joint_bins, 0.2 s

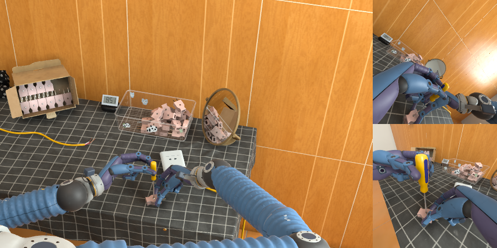R joints 80 66 -94 100 128 -33 -12, 676 -294 628, -31 56 -77, 88 47 -1, 15, tips 17 20 145, 15 61 142, 7 37 67, -9 32 59. L joints 43 14 -63 106 -27 -31 148, 667 -274 746, 20 -98 0, -98 -20 -3, 13, tips 16 -27 145, 24 -55 143, 7 -55 143, -9 -29 61. Torso joints 217. Camera -521 -616 1936, 76 15 -64, 22 -97 3

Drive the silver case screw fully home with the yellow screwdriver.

128 128 128 128 128 128 128 0 128 128 128 128 128 128 128 128 128 128 128 128 141 135 120 123 148 148 126 0 128 128 128 128 128 128 128 128 128 128 128 128 128
